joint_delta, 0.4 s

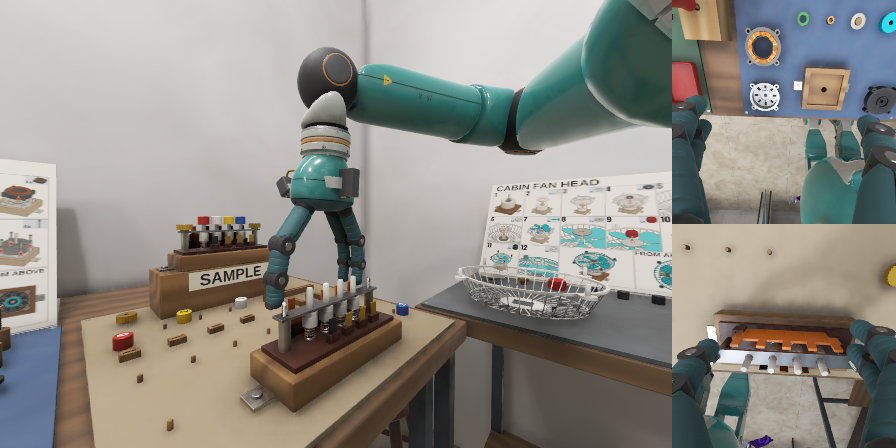R joints 82 93 -44 133 -80 90 -33, 386 -270 82, 4 2 -100, 12 -99 -1, 115, tips 0 -67 145, 12 65 147, -12 65 147. L joints 142 90 -83 107 -60 106 -39, 424 285 272, 0 0 -100, 0 -100 0, 126, tips 0 75 145, 12 -74 147, -12 -74 147. Torso joints 389. Base. Head -46 1. Camera 159 -65 158, 70 -72 -2, -72 -70 0

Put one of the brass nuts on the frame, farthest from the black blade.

R528504520489538531498499t500501500i500500500m500500500 B500500500 E501501
